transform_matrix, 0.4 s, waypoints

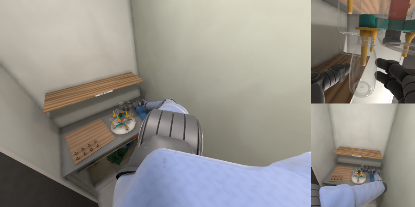R 635 -875 1019, 80 60 11, -60 80 -1, 49, tips 0 -37 176, 15 35 178, -15 36 178. Base. Head -77 38. Camera 73 -97 1760, 18 -76 -62, -97 -23 0
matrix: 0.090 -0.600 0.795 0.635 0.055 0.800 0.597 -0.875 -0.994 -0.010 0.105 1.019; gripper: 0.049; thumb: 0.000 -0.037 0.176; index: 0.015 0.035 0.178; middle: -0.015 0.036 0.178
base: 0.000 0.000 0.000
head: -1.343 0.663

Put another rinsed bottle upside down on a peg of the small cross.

matrix: 0.086 -0.599 0.796 0.635 0.053 0.801 0.596 -0.874 -0.995 -0.009 0.100 1.008; gripper: 0.034; thumb: 0.000 -0.028 0.174; index: 0.015 0.029 0.176; middle: -0.015 0.029 0.176
head: -1.342 0.663
